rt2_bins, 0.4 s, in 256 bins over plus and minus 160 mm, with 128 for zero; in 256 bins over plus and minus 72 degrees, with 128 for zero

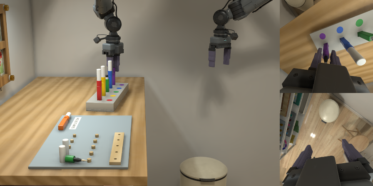R 80 -250 139, 0 0 -100, -17 -99 0, 94. L 451 68 109, 0 0 -100, -3 100 0, 29. Base. Camera -761 1309 437, 63 -74 -25, -76 -65 0

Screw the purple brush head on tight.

0 128 128 128 128 128 128 0 128 128 127 128 128 208 177 128 128 128
